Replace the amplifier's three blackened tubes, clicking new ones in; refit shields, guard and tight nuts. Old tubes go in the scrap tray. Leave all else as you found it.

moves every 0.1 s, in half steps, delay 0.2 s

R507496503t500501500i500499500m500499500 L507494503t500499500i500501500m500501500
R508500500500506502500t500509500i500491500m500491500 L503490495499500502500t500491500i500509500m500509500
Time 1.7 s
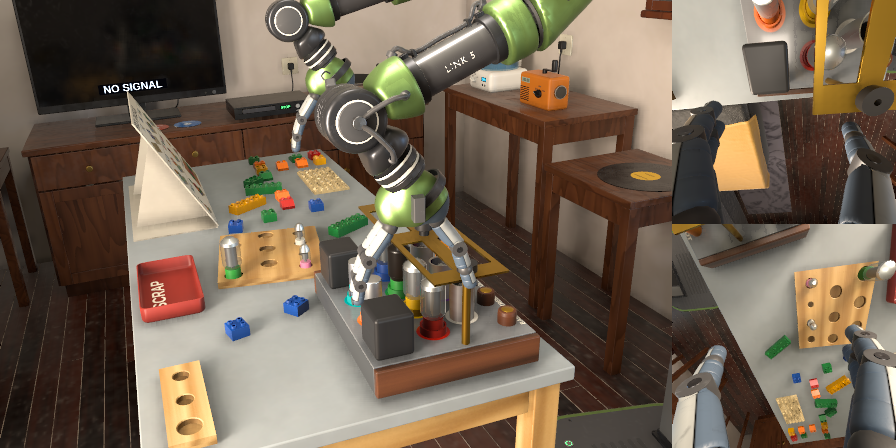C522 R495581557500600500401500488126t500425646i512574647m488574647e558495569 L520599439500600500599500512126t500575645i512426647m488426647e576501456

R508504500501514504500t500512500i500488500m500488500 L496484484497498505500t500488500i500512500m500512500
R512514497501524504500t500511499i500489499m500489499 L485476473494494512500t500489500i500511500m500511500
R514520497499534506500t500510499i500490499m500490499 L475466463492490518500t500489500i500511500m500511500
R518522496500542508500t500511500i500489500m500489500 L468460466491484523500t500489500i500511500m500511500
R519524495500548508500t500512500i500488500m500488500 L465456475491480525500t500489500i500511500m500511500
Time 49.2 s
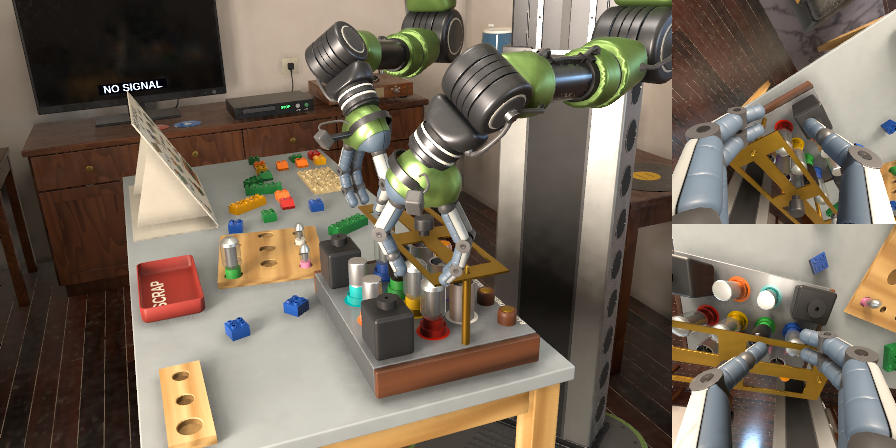C522 R511590495499600500450499586035t500473646i512525646m488526647e546539586 L525591433500600500404500527043t500530645i512471647m488471646e606535487

R580490455498546500500 L542542451500458500500
R571504459498544500500 L526546469498468500500
R553520471498536499500 L511534487498480500500
R533532482498526499500
R517538494500516498500 L502506501
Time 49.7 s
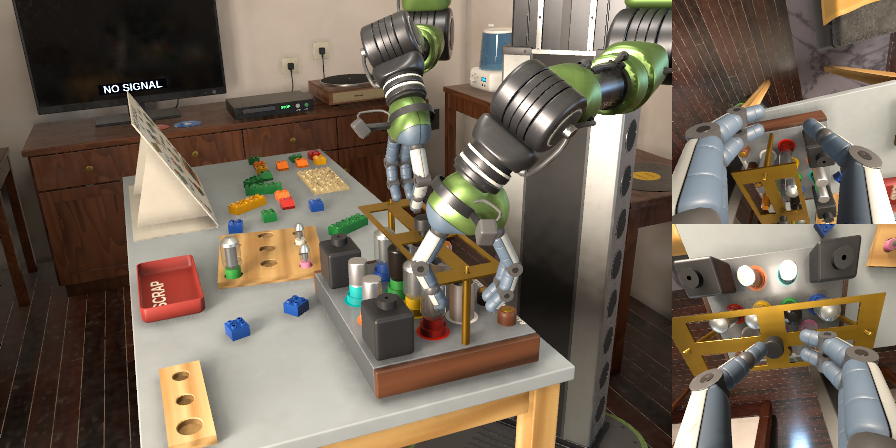C522 R526588487499600500479500598035t500473646i512525646m488526647e542539588 L534597422500600501400500498043t500530645i512471647m488471646e609536487

R506536501t500505500i500495500m500495500
R502528501
Rt500505500m500495500
R500508502t500505500i500495500m500495500
Rt500505500m500495500
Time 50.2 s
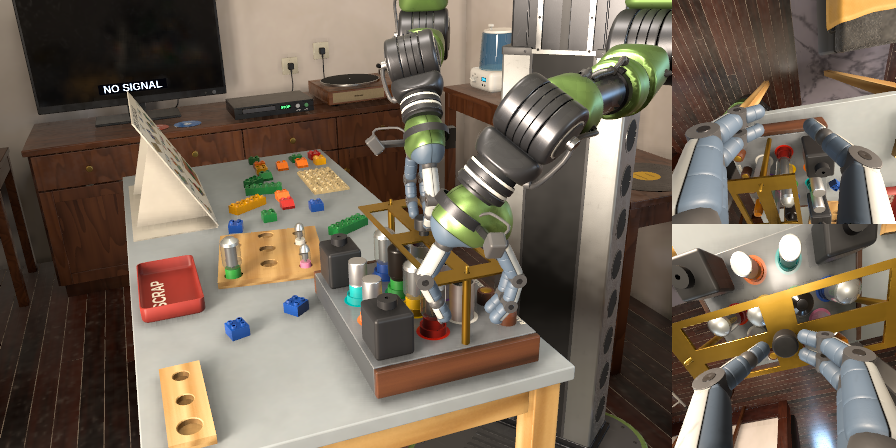C522 R529594485500600500488500599027t500477646i512522646m488522647e542539588 L534599422500600500400500495043t500530645i512471647m488471646e609536487

Rt500501500i500501500m500495500
Rt500508497i500494498m500494498
Rt500522490i500483494m500484493
Rt500526487i500479492m500480491
Ri500481493m500481492
L500498502
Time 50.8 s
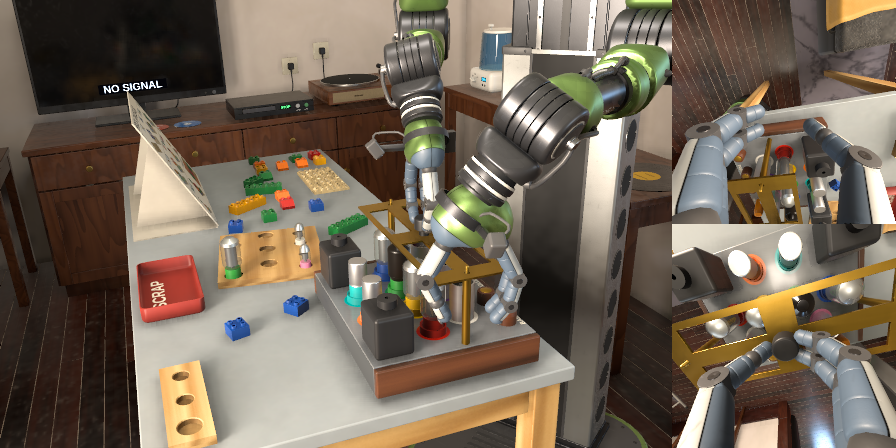C522 R529595485500600500488500599019t500482645i512518646m488518646e542539588 L534599421500600500400500495043t500530645i512471647m488471646e609536487

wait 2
R500482502 L514490509500504498500
R500468502 L530482514500508498500
R500454500t500526487i500479491m500479491 L543476517500510500500
R495450497t500528486i500476490m500477490 L545476516500510500500
R472450486t500531483i500473488m500474488 L532482513500508500500
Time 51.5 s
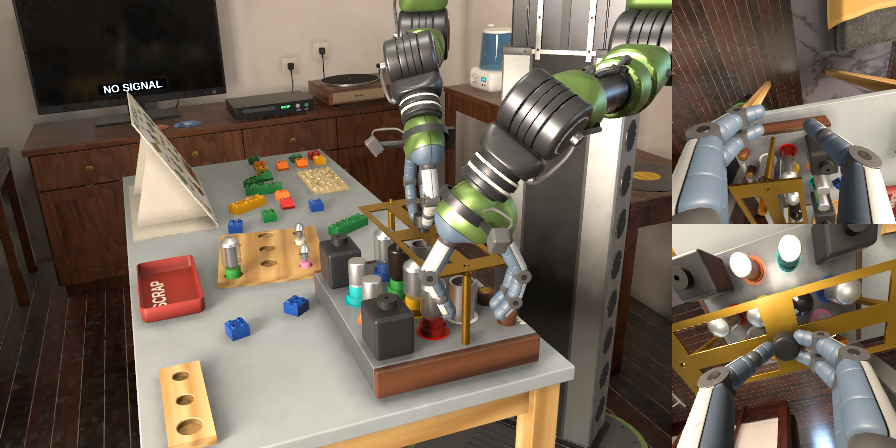C522 R529592485500600500488500599019t500482644i512519646m488518646e542539588 L538597423500600500400500498043t500530645i512471647m488471646e611537489

R446458469500498500500t500532482i500472487m500473487 L518490508
R415472452
R399490443500496500500
R406508448
R427520461
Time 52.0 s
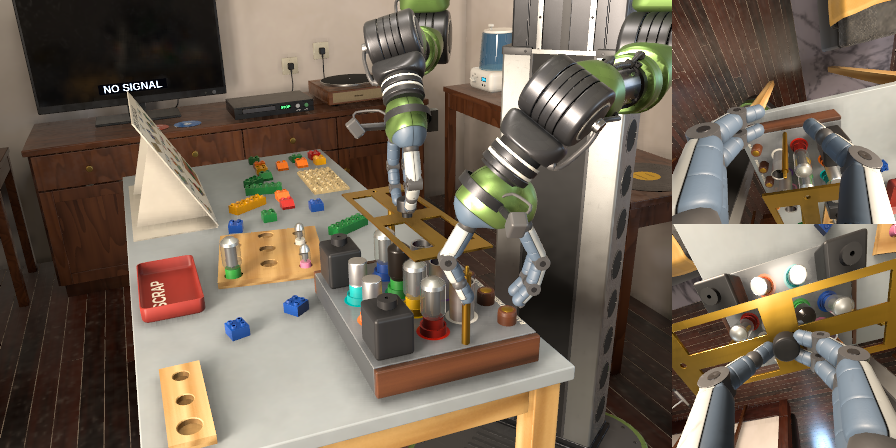C522 R518585479500600500487500599018t500483644i512519646m488518646e541540578 L542595424500600500400500501043t500530645i512471647m488471646e614537491

R458518479
hold
hold
hold
hold
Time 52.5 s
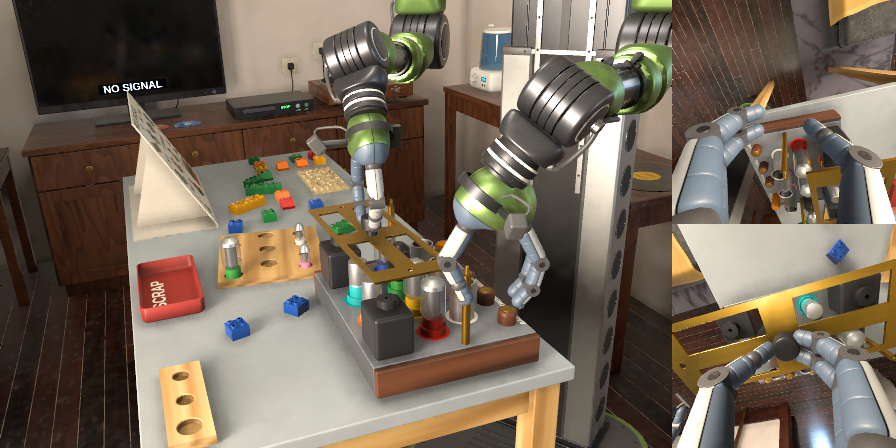C522 R508589473500600500486500599018t500483644i512519646m488518646e538540571 L542595424500600500400500501043t500530645i512471647m488471646e614538491

hold
hold
B500499501
B504494511
B511484527
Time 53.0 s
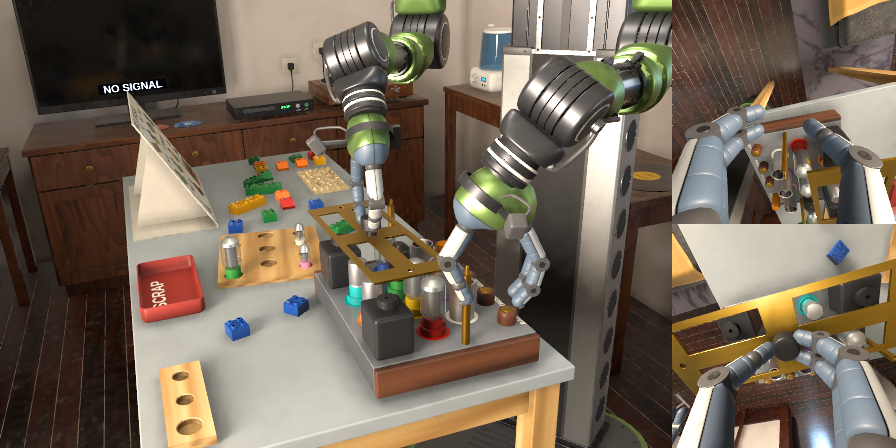C522 R508589473500600500486500599018t500483644i512519646m488518646e538540571 L541595424500600500400500501043t500530645i512471647m488471646e614537491

B517476540
B517475540
B512483527
hold
hold
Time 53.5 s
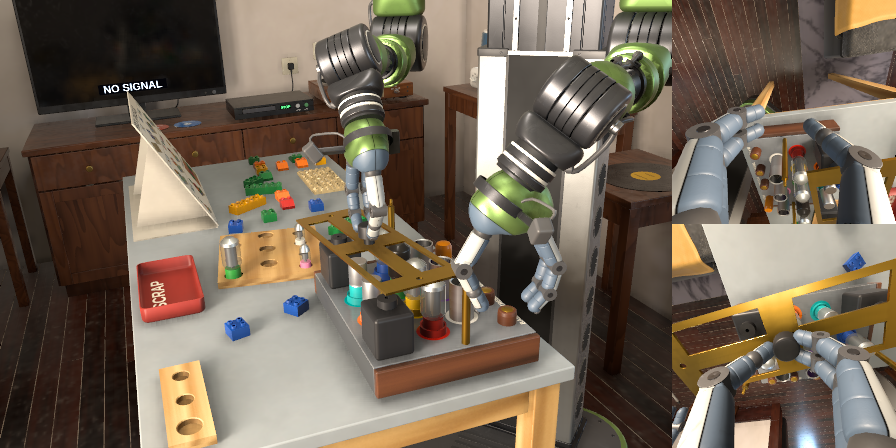C522 R505589464501600500475500597018t500483644i512519646m488518646e525540564 L544595419501600500400501490043t500530645i512471647m488471646e609537494

hold
hold
hold
hold
hold
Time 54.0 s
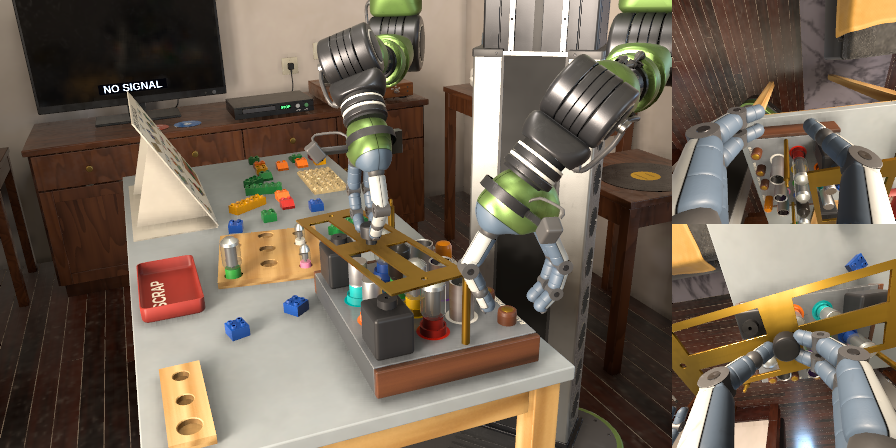C522 R508588464500600500475500597018t500483644i512519646m488518646e525540565 L547595420500600500401500490043t500530645i512471647m488471646e610538494

hold
Rt500531483i500472486m500472486
hold
hold
hold
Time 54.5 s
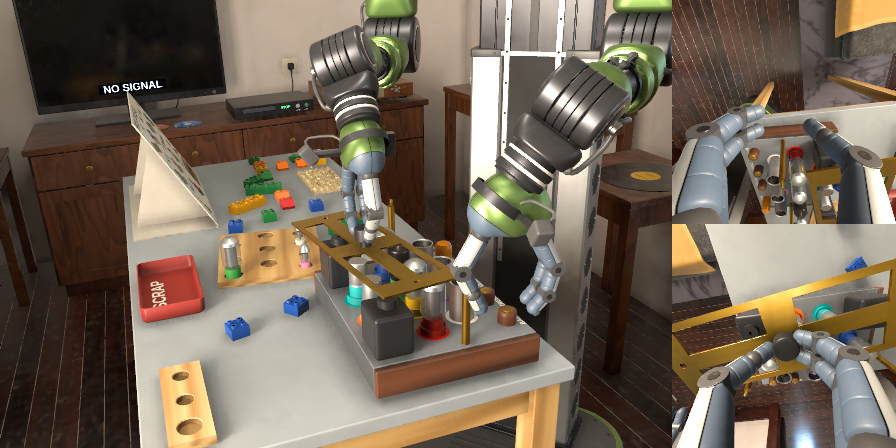C522 R506589464500600500475500597018t500483644i512518646m488518646e525540565 L545595419500600500400500490043t500530645i512471647m488471646e609538494

hold
R477508483500502500500 L499484513500508500500
R457520465500506500500 L498472527500518500500
R433534440500510500500 L497468556500530500500
R415544425500512500500 L494476579500540500500
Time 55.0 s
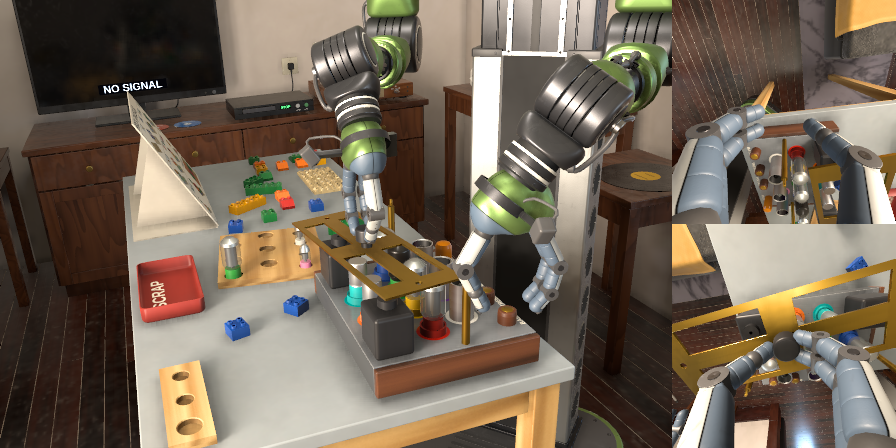C522 R504590462500600500476500597018t500483644i512518646m488518646e524540562 L545593421500600500400500493043t500530645i512471647m488471646e610538495

R407554417500514500500 L494488598500546500500
R407566419498514500500 L492498607500548500500
R423584434498514500500 L492506609502548501500
R444602452499512502500 L490512609502548501500
R467620475 L492516609502548500500
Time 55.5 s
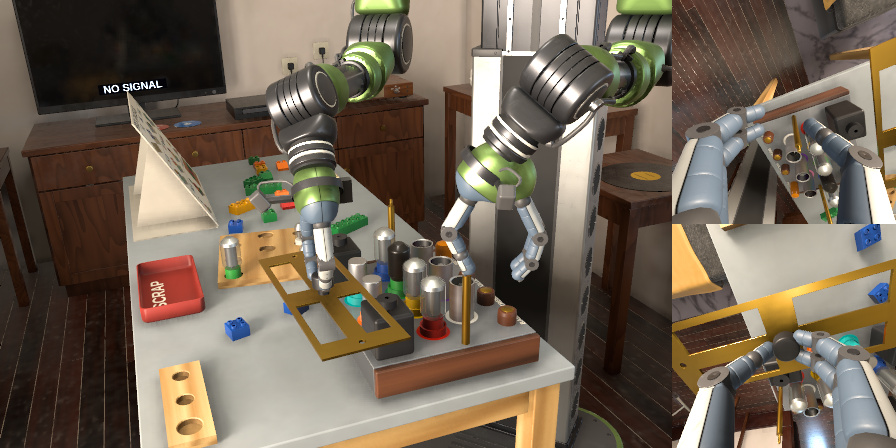C522 R487603446501600500485500599018t500483644i512518646m488518646e516536544 L543591438500600499403500523043t500530645i512471647m488471646e614539503

R485630489 L492520609500548500500
R498622499 L493526604500548500500
R500604502 L495534602500548500500
R503578503 L495546592502548500500
R503556503t500524489i500478491m500478491 L496558579502546501500
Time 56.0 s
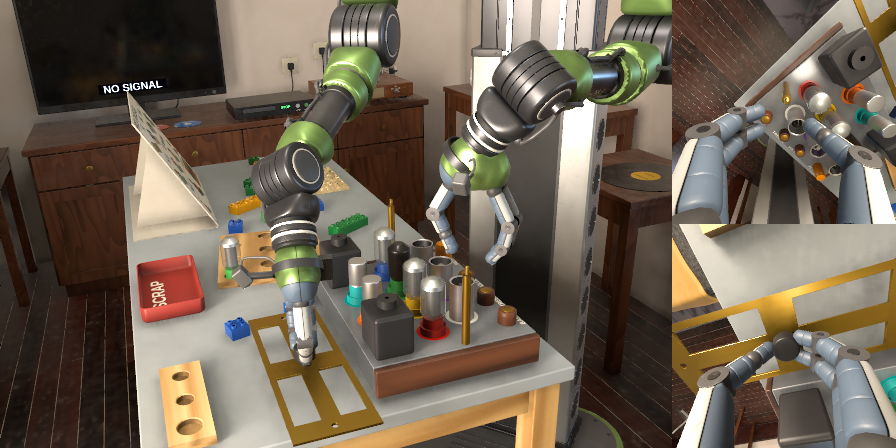C522 R483627442500600500488500599018t500483644i512518646m488518646e510530530 L541596459500600499416501554043t500530645i512471647m488471646e619540510

R503532503t500508497i500492497m500492497 L496562554502540501500
R501516504t500499500i500501500m500501500 L499558531500532502500
Rt500499500i500502500m500502500 L499538515500520500500
Rt500498500i500503500m500503500 L501520506
Rt500497500i500504500m500504500
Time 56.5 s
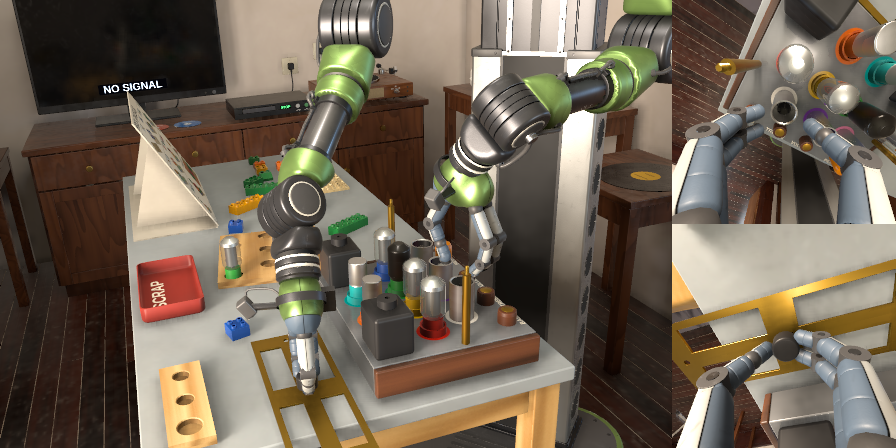C522 R483635442500600500488500599023t500480645i512520646m488519646e507526523 L541607470500600500432500574043t500530645i512471647m488471646e619540511

Rt500494500i500505500m500506500
Rt500494500
Rt500496500
L502506501
R502498501 L502520501500500502500
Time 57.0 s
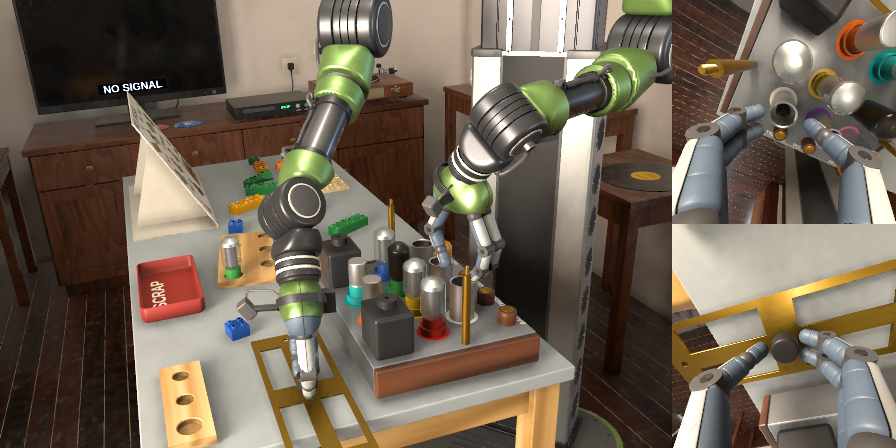C522 R483635443500600500488500599035t500473645i512525646m488525646e507526523 L541608470500600500433500575043t500530645i512471647m488471646e619540510

L502534501
L500538502
L502534501t500495500i500506500m500505500
L500524502
Lt500495500i500506500
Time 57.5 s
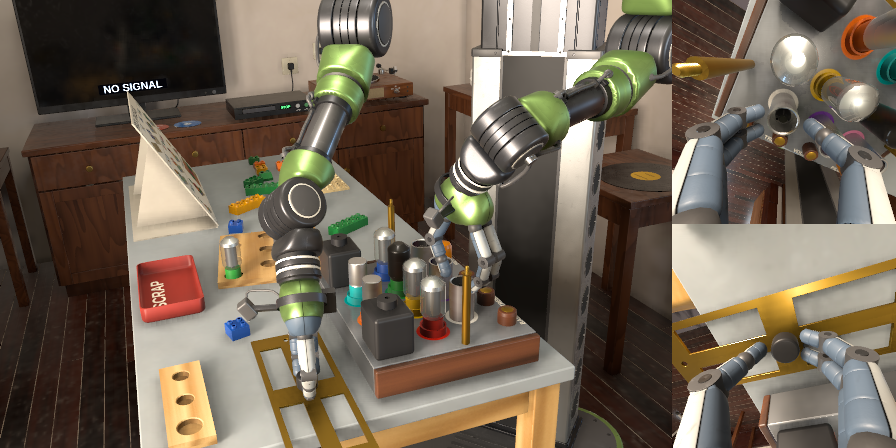C522 R483635443500600500488500599036t500473645i512526646m488526646e507526523 L541613470500600500433500575041t500529645i512472647m488471646e618540510

Lt500495500i500506500m500505500
Lt500501500i500501500
L502500501t500501500m500501500
Lt500486495i500512496m500509497
Lt500472489i500522492m500520493
R500494502 L500498502t500464481i500529487m500527488
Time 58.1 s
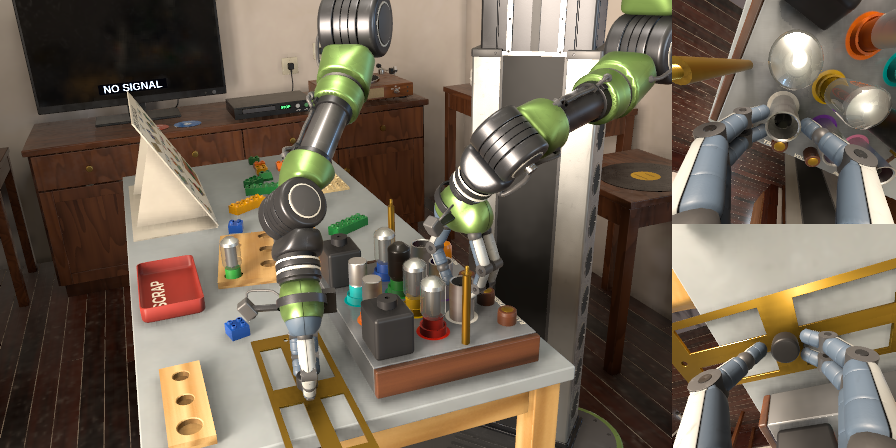C522 R483635443500600500488500599036t500473645i512526646m488526646e507526523 L541615470499600500433500575031t500525645i512477647m488477646e618540510

R500472502 L500488502m500527489
R502446501500496498500 L502476501t500467483i500529488
R502408501500492498500 L500460502t500468484i500530487
R503378503500490500500t500503500i500496500m500496500 L500444502500498500500m500528488
R508366508500488500500t500504500 L500420502500494500500
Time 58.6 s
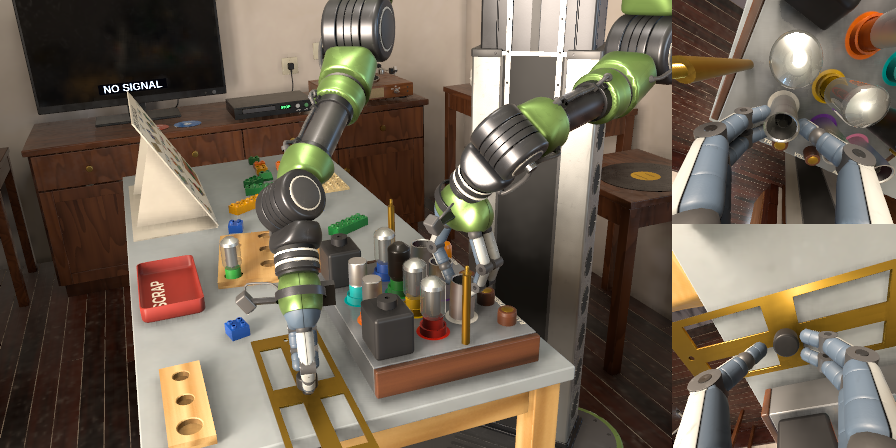C522 R483629442500600500486500599036t500473645i512526646m488526646e510530529 L541613470500600500433500575027t500522644i512478646m488477646e619540510

R518370514500488500500 L504404501500490500500t500470485i500528488m500526489
R547394526502488500500t500507498i500494498m500494498 L516412496500490500500t500476490i500523491m500522492
R580420537502486500500t500501500i500499500m500499500 L535434492500490500500t500478491i500522492m500520493
R612450550502486500500t500507498i500494499m500494499 L566476485500490500500t500474489i500525490m500523491
R631468558500484500500t500498501i500502501m500502501 L594510478500488500500t500478491i500522492m500520493
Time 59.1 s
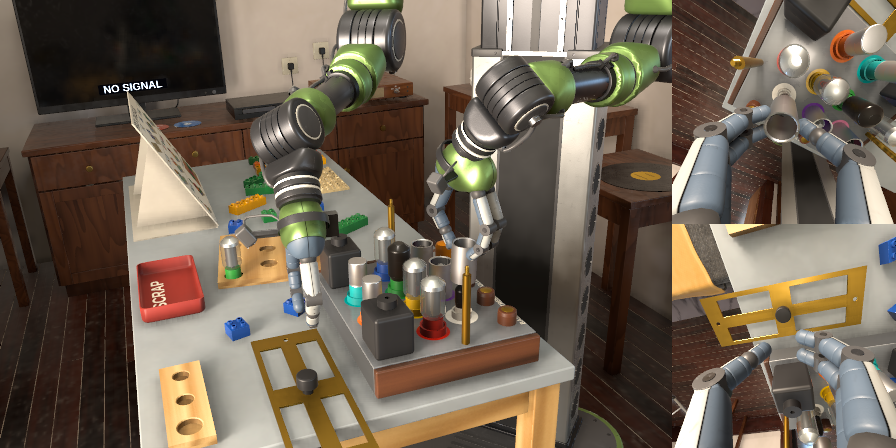C522 R489606445500600500478500598024t500479644i512520645m488520646e516535542 L543597469499600500430499571028t500522644i512478647m488477646e622540512

R640480562500484500500 L615540475500486498500
R640484564500484500500t500496502 L619556474500486498500
R640486564500486500500 L606558478500488498500t500476490i500523491m500521492
R638488564500486498500 L586550480500490500500t500473488i500526490m500524491
R638494562501486498500 L555534487t500470485i500529488m500527489
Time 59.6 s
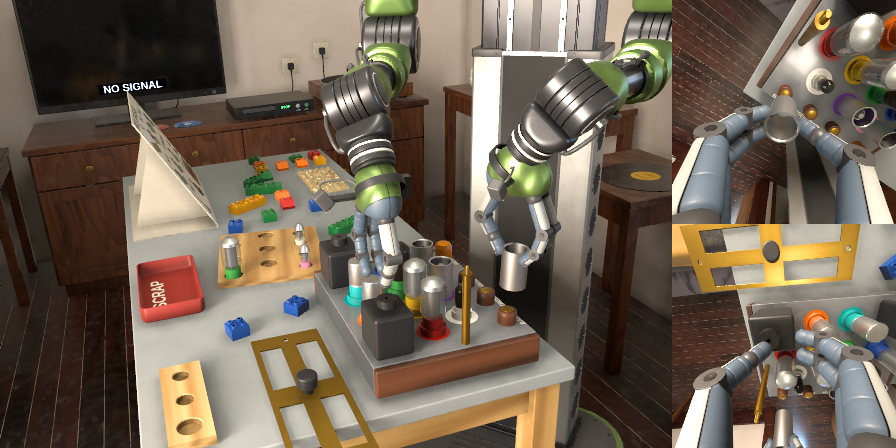C522 R515601457499600500468500595027t500477645i512521646m488521646e524539559 L563603464499600500424499565028t500522644i512478646m488477646e628539521

R631504560501486498500 Lt500468484i500530487m500528488
R606530549500486498500 L510506500500498498500t500470486i500528488m500526489
R577556538500488498500 Lt500476490i500524491m500522492
R544576523500490498500 Lt500478492i500522492m500520493
R521580512500492500500
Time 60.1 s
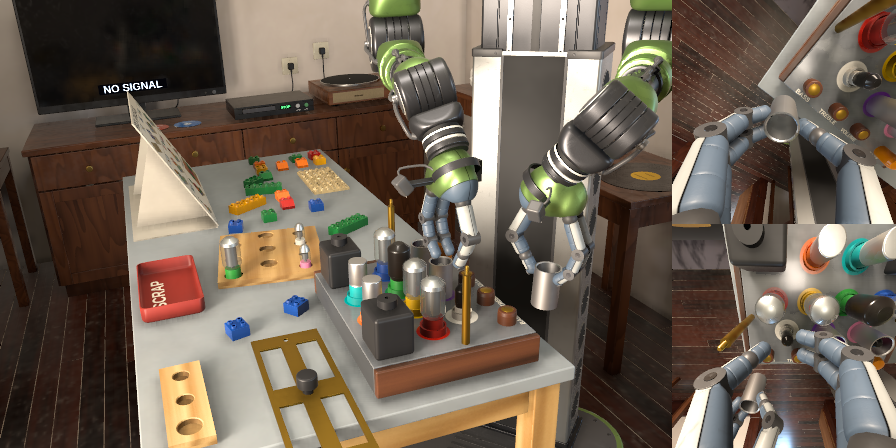C522 R539604468500600500459500591028t500477646i512521646m488522646e526540570 L570608462499600501422499562027t500522644i512478646m488478646e628539524

R507570504500494500500
R502556501t500505500i500497500m500496500
R500536502i500496500m500495500
R500520502t500506500i500496500m500495500
Rt500506500i500496500m500495500
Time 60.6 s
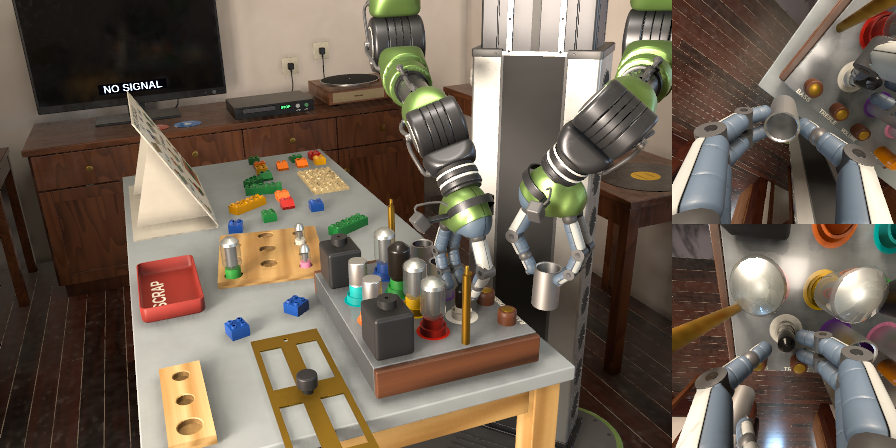C522 R542617469500600500456500590022t500480646i512519646m488519647e526540568 L570608462500600500422500562028t500523644i512478646m488478646e628539524

R500502502t500506500i500496500m500495500
Rt500506500i500496500m500495500
Rt500501499i500499500m500499500
Rt500514493i500490496m500490496
Rt500526485i500480491m500480490
Rt500533478i500473486m500474486
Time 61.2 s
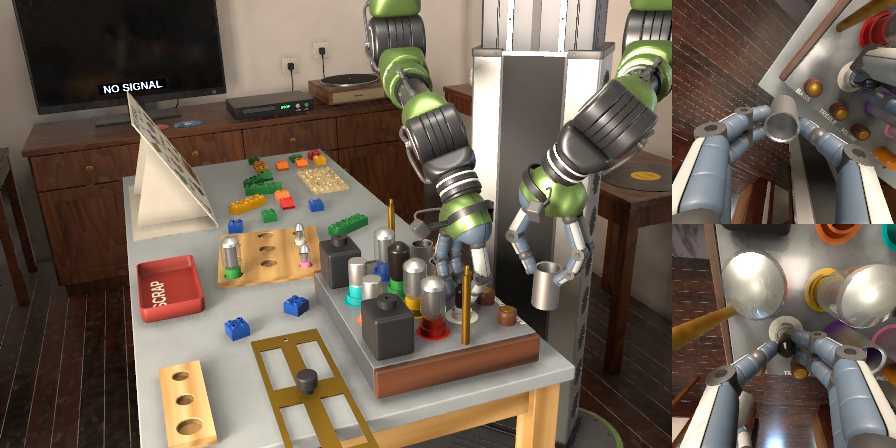C522 R542618469500600500456500590013t500486646i512516647m488514647e526540568 L570608462500600500422500562028t500523644i512478646m488478646e628539524

R500496502t500532479
R499484502t500531480
R499470504m500476488
R499458502
R501450504
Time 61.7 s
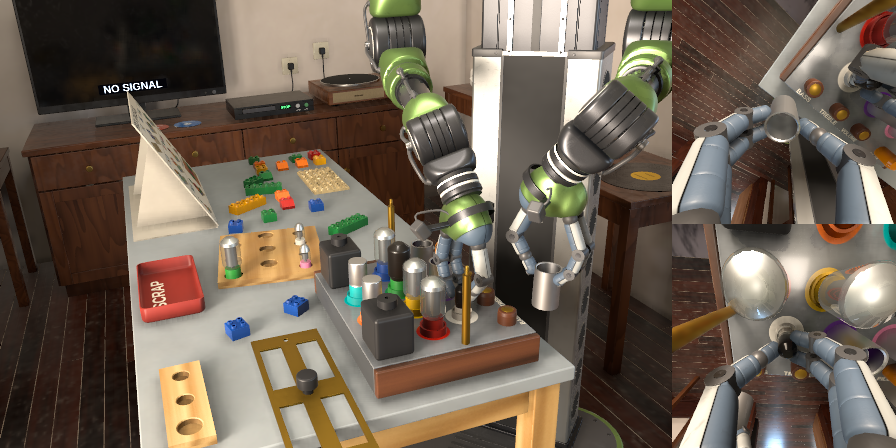C522 R542618469500600501456499590008t500488644i512515646m488512645e526540568 L570608462500600501422499562028t500523644i512478646m488478646e628539524

R500438502500502500500
R500418502
R500398500500504500500
R495390503500506500500
R472404513500506500500
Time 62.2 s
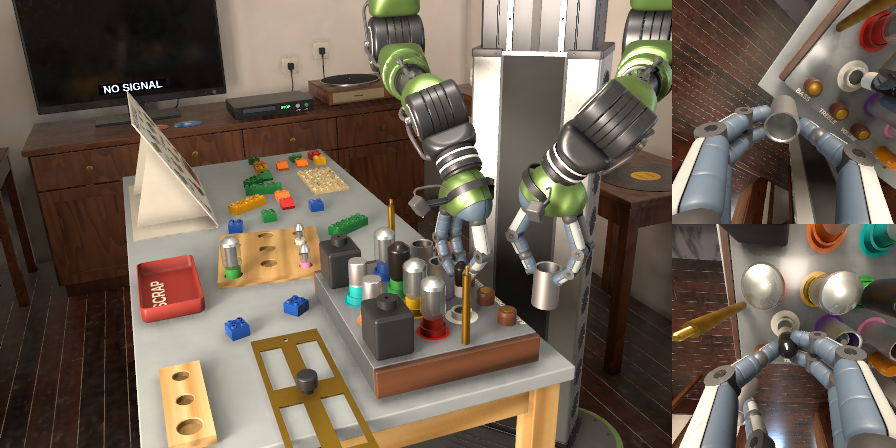C522 R541606469500600500456500590008t500489644i512515646m488512645e526540570 L570608462500600500422500562028t500523644i512478646m488478646e628539524

R441430522500506500500t500530482i500473487
R407462534500506500500
R382488540500506500500
R369508545500508500500
R363520546500508500500
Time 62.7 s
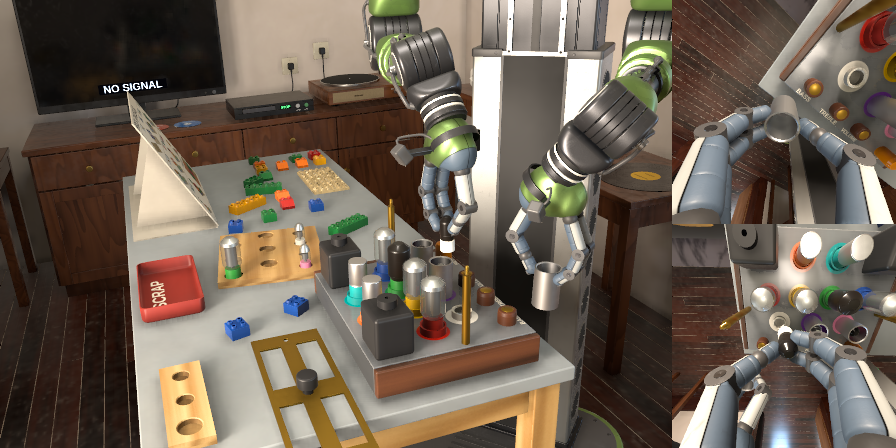C522 R532591472500600500460500592008t500489644i512515646m488512645e527540575 L570608462500600500422499562028t500523644i512478646m488478646e628539524

R363526546500508502500
R363530548500506502500
R363532548500506502500
R363532546500508502500
R363534546500508502500t500529482i500472486
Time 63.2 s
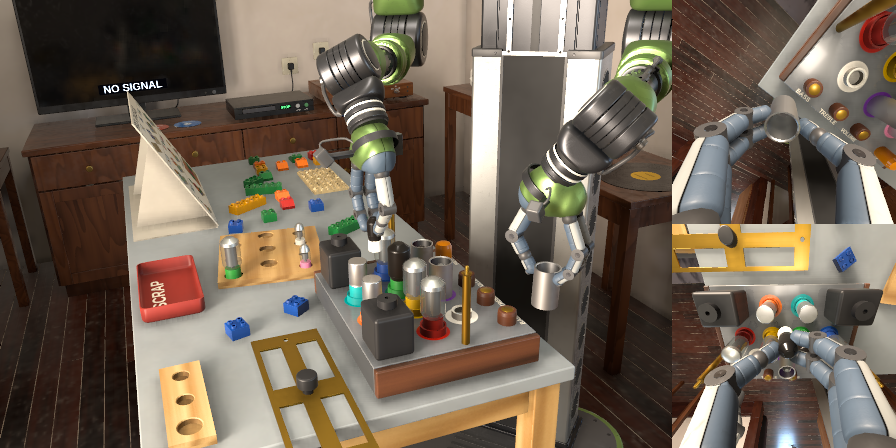C522 R505595481501600500465500593008t500489644i512515646m488512645e530539577 L570608462500600500422499562028t500523644i512478646m488478646e628539524

R361534547500508502500
R361532549500506502500
R361532547500508502500
R363532546500508502500
R363532546500508500500
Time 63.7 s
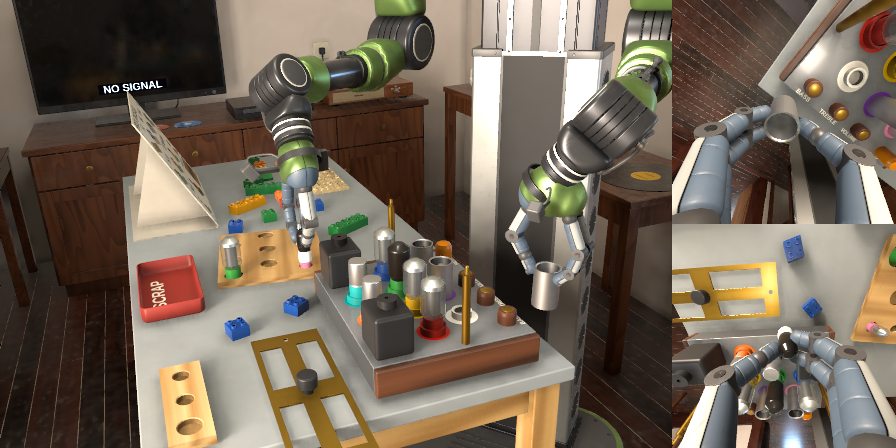C522 R477602489501600500469500595008t500489644i512515646m488512645e527540570 L570608462500600500422499562028t500523644i512478646m488478646e628539524

R363532548500506502500
R363532546500506502500
R363532548500508502500
R363534546500508502500
R365536546500508502500
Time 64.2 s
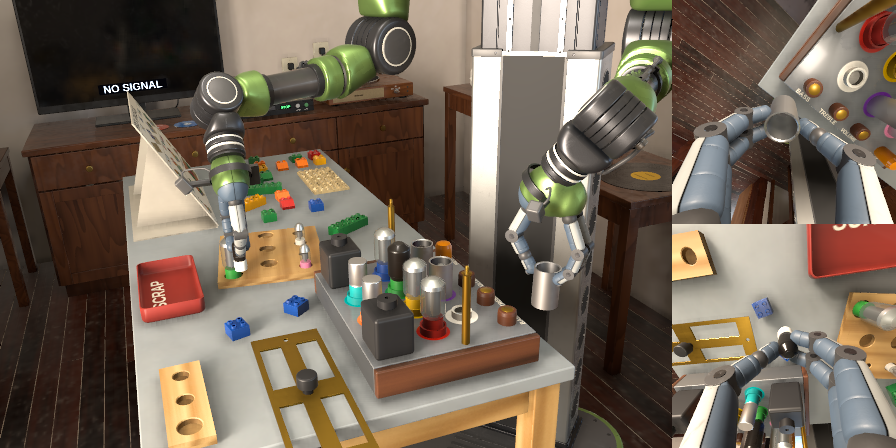C522 R449609498501600500474501597008t500489644i512515646m488512645e514539561 L570608462500600500422500562028t500523644i512478646m488478646e628539524

R369540545500506502500
R390540538502506501500
R415538530
R449528520500504500500
hold
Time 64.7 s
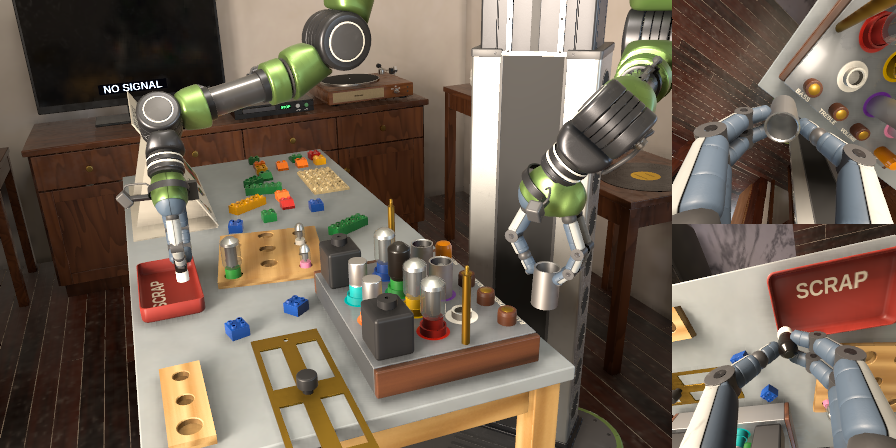C522 R423617506501600500479500598008t500489644i512515646m488512645e493533555 L569608462500600500422500562028t500523644i512478646m488478646e628539524

hold
R500498502500500502500
hold
Rt500529483i500471485m500476487
R506504501
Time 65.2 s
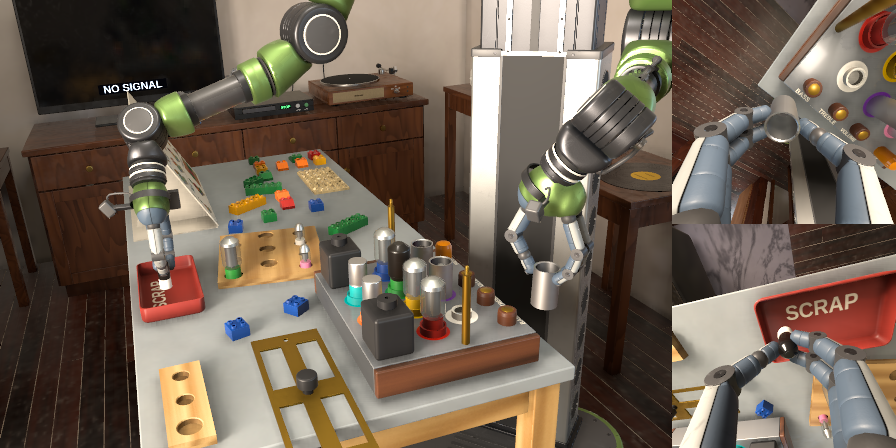C522 R418620508501600500480500598008t500489644i512515646m488512645e489531554 L570608463500600500422500562028t500523644i512478646m488478646e628539524

R513516501
R517530502
R513542503
R509544502
R504540501
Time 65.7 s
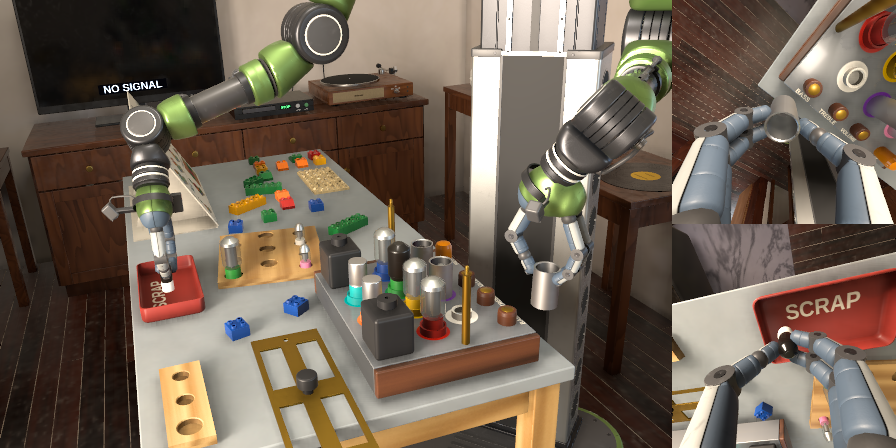C522 R420623508500600500480500598008t500489644i512515646m488512645e489531554 L569608462500600500422500562028t500523644i512478646m488478646e628539524

R504530501t500515493i500485494m500487495
R502518501t500501500i500499500m500499500
R502510501t500499500i500501500m500501500
Rt500498500i500503500m500503500
Rt500497500i500503500m500504500
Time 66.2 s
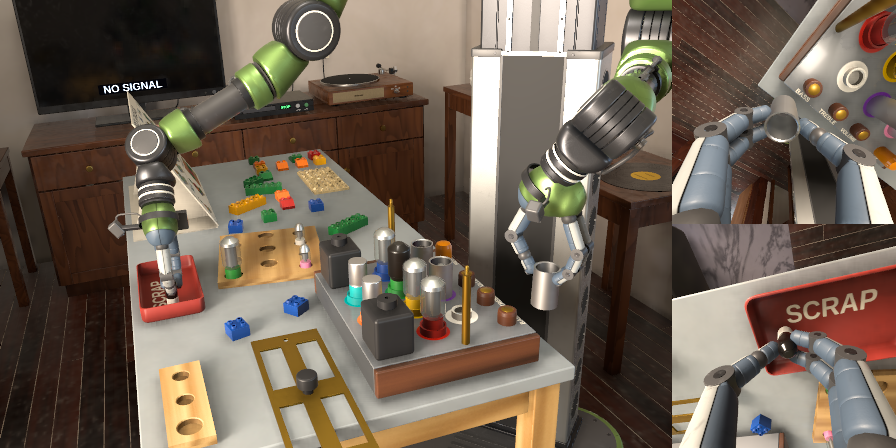C522 R420630508500600500480500598011t500487644i512516646m488513646e485529553 L569608462500600500422500562028t500523644i512478646m488478646e628539524

Rt500494500i500506500m500507500
Rt500493500i500506500m500507500
Ri500502500
Rt500497501m500503501
Rt500498501
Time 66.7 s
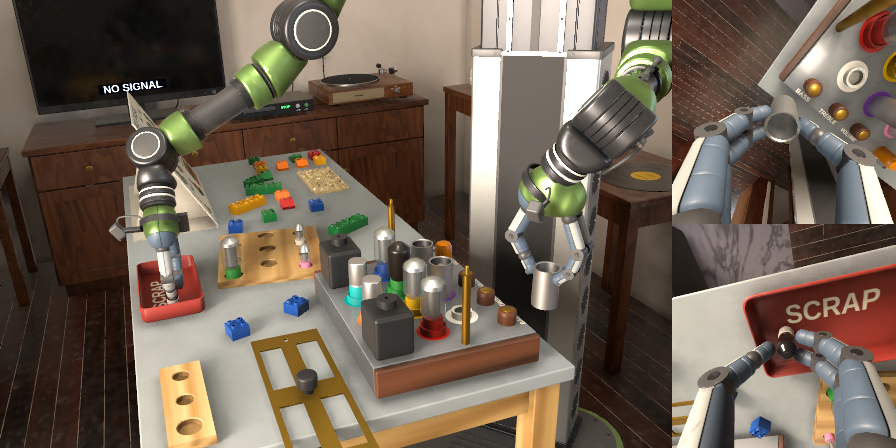C522 R420631508500600500480500598025t500480644i512523646m488520646e485529553 L569608462500600500422500562028t500523644i512478646m488478646e628539524

hold
R502496500
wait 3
R502476501
R502454501
R505426503 Lt500478492i500522491m500521492
R510410508
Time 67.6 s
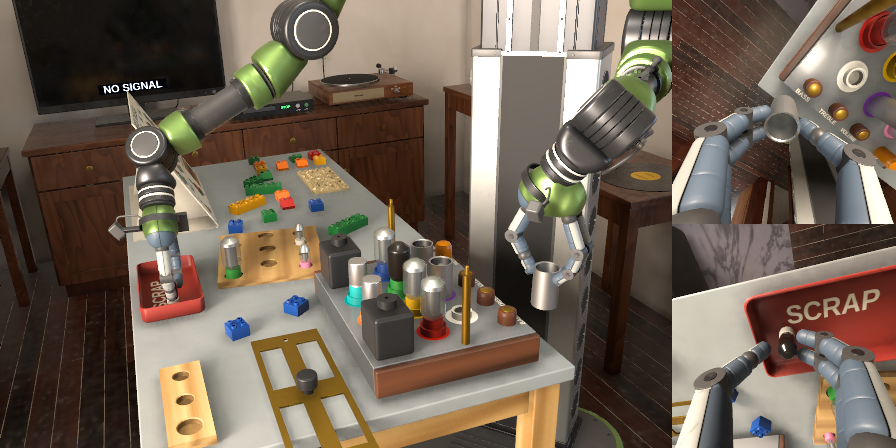C522 R420629508500600500480500598028t500477645i512522646m488522647e487530553 L569608462500600500422500562028t500523644i512478646m488478646e628539524

R529412526
R548426548
R571450574
R584468589
R595482601
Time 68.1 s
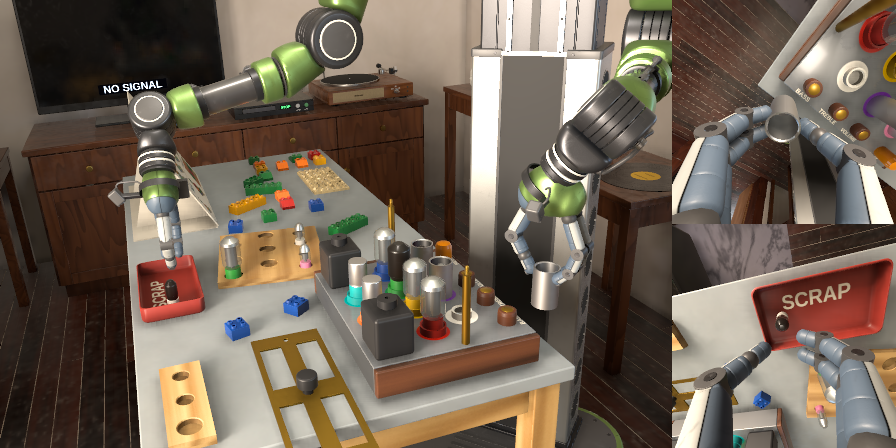C522 R424614512500600500480500598028t500477645i512522646m488522647e501536560 L570608462500600500422500562028t500523645i512478646m488478646e628539524

R598490604
R600498604
R600502604
R600504602
R598504603
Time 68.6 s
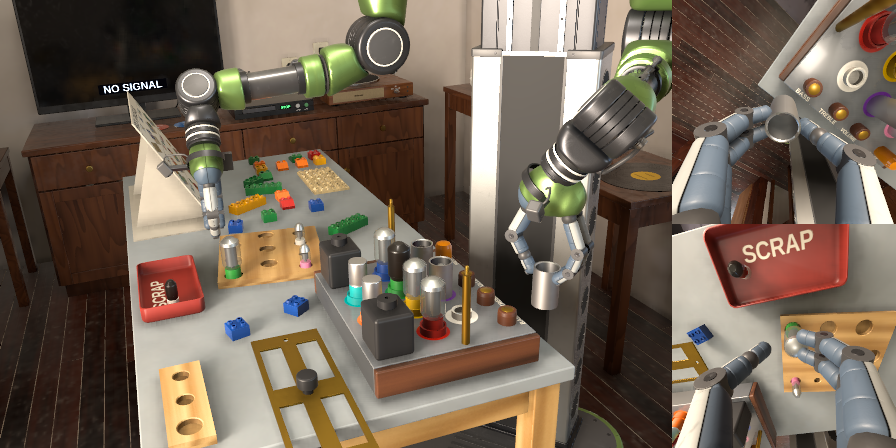C522 R442611532500600500480500598028t500477645i512522646m488522647e524540568 L570608463500600500422500562028t500523645i512478646m488478646e628539524

R598506603
R598512604
R598520603
R592528596
R575538577
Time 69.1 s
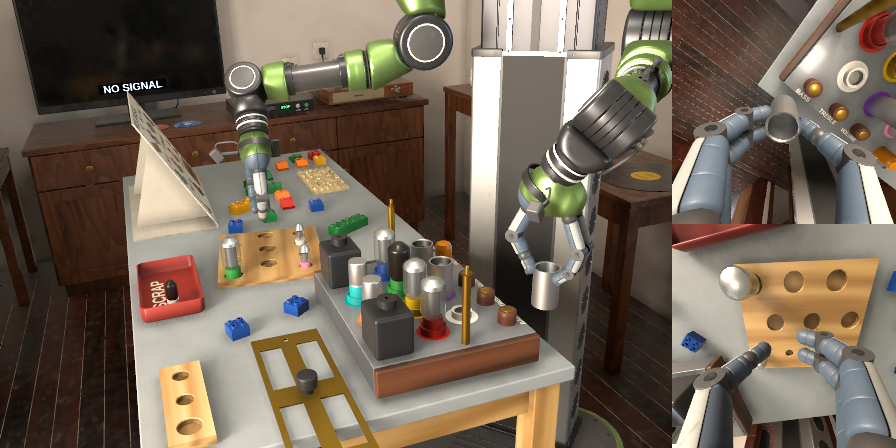C522 R462612553500600499480501598028t500477645i512522646m488522647e544538568 L570608462500600500422500562028t500523645i512478646m488478646e628539524

R554542555
R532534532
R516520517
hold
hold
